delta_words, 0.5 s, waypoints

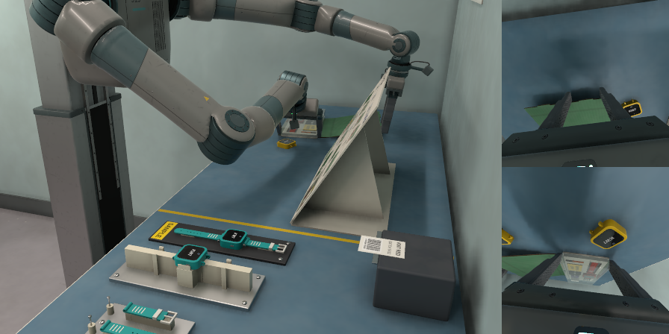R 152 446 1404, 17 71 69, -97 -1 24, 116. L 426 431 1418, -9 99 10, -27 8 -96, 69. Base. Camera 472, 0 38 93, 100 1 0

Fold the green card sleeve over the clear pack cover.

R down 5 near 1 tipnear 1 close 10 L left 39 up 68 away 11 tipnear 1 ccw 1 tipleft 16 open 7 B500500500
